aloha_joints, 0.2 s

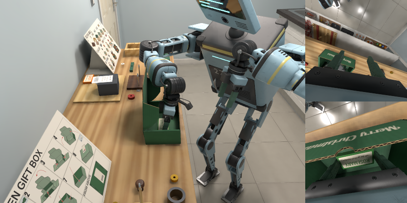R joints 123 16 -98 89 84 -88 120, 546 -60 24, 16 -14 -98, 73 69 2, 98. L joints 127 43 -69 126 100 -100 51, 404 147 186, 19 -12 -97, 55 83 1, 70. Torso joints 388. Base. Camera 1162 545 729, -56 -62 -56, -72 69 -4
[2.209, 0.752, -1.208, 2.204, 1.751, -1.740, 0.897, 0.64, 2.147, 0.274, -1.719, 1.553, 1.458, -1.539, 2.100, 0.89, 0.388, 0.000, 0.000, 0.000]

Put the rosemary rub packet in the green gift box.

[2.209, 0.748, -1.210, 2.197, 1.749, -1.741, 0.894, 0.64, 2.142, 0.276, -1.723, 1.553, 1.453, -1.535, 2.103, 1.00, 0.388, 0.000, 0.000, 0.000]
